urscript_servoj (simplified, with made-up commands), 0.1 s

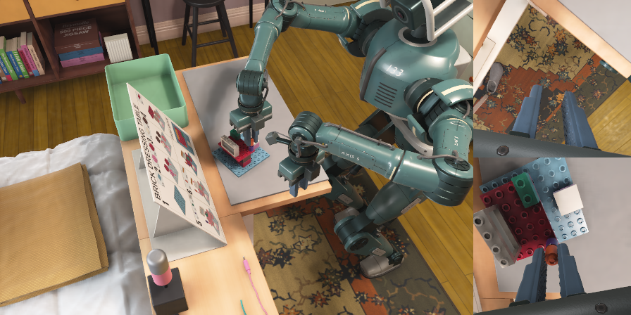R joints 110 3 -108 66 -65 84 -46, 514 19 102, 0 0 -100, -97 -25 0, 14. L joints 117 50 -105 98 108 -93 -20, 465 251 140, 0 0 -100, -92 -40 0, 24. Torso joints 258. Base. Camera 789 862 1028, -17 -64 -75, -96 29 -3
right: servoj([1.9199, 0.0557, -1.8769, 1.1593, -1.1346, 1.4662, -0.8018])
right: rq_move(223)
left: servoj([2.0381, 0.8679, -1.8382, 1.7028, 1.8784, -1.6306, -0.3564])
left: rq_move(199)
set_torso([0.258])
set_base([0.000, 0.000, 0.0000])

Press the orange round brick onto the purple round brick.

right: servoj([1.9167, 0.0498, -1.8756, 1.1462, -1.1298, 1.4750, -0.8082])
right: rq_move(255)
